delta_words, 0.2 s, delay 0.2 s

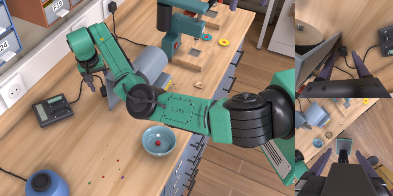R 270 454 746, 0 100 0, 96 0 29, 80. L -161 797 769, 16 98 15, -96 18 -19, 51. Camera 866, 0 75 67, 100 0 0

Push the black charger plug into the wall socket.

R right 0 tipaway 0 L right 1 down 6 away 2
